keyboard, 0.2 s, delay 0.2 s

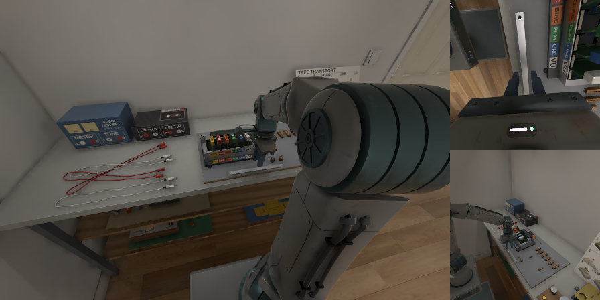R 131 439 456, 0 100 1, -20 -1 98, 26. Base. Camera 504, 0 65 76, 100 0 0

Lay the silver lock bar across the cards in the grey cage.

> f14 s1
